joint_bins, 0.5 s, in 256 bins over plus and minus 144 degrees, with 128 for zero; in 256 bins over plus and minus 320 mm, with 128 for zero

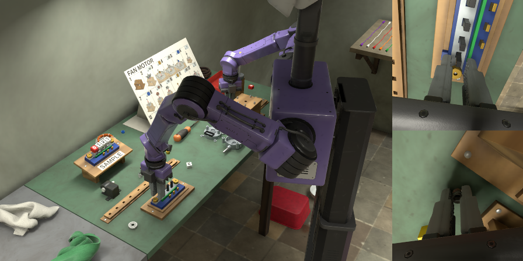R joints 65 107 84 99 73 70 44, 300 -603 840, 0 0 -100, -95 -33 0, 13. L joints 124 1 28 99 -30 -43 126, 477 83 877, 0 0 -100, -90 43 0, 19. Torso joints 783. Base. Camera 159 1236 1916, 13 -82 -55, -99 -15 -1

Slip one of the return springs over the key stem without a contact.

128 129 130 129 127 130 127 0 130 129 128 129 129 127 128 52 128 128 128 128
